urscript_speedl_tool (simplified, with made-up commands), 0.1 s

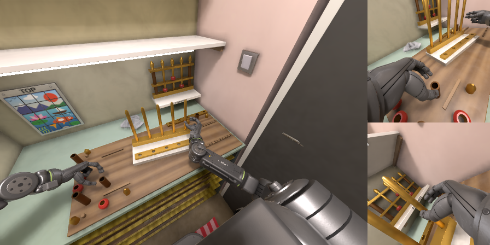R 27 440 506, -62 1 79, 79 -2 62, 25, tips 12 20 105, 20 58 105, 5 58 105, -9 34 55, -18 34 49. L -351 496 223, 50 86 -2, -3 0 -100, 36, tips 13 -15 104, 20 -63 105, 5 -64 106, -8 -34 56, -18 -33 50. Base. Camera 592, 0 67 74, 100 0 0

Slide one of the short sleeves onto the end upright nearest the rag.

right: speedl(in_tool([0.000, 0.000, 0.000, 0.00, 0.00, 0.00]), a=5)
right: rq_move(175)
right: set_thumb([0.000, 0.000, 0.000])
right: set_index([0.000, 0.000, 0.000])
right: set_middle([0.000, 0.000, 0.000])
right: set_ring([0.001, 0.000, 0.011])
right: set_little([0.000, 0.000, 0.000])
left: speedl(in_tool([0.000, 0.000, 0.000, 0.00, 0.00, 0.00]), a=5)
left: rq_move(142)
left: set_thumb([0.000, 0.000, 0.000])
left: set_index([0.000, 0.000, 0.000])
left: set_middle([0.000, 0.000, 0.000])
left: set_ring([0.000, 0.000, 0.000])
left: set_little([0.000, 0.000, 0.000])
set_base([0.000, 0.000, 0.00])
